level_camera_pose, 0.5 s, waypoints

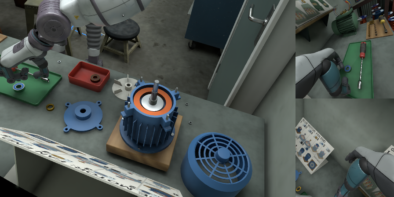R -383 256 433, 0 100 0, -4 0 -100, 119, tips 21 -14 152, 30 130 154, 6 130 155. L -311 570 561, 0 100 7, 95 -3 31, 19, tips 24 -30 133, 25 -86 135, 9 -54 92. Base. Camera 621, 9 73 67, 99 -12 0
R404564358500600500496500400119t500500500i500500500m500500500 L422643390500600507595497531019t500500500i500500500m500500500 B500500500

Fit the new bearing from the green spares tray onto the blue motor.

L416645387498600507595500531020t500499500
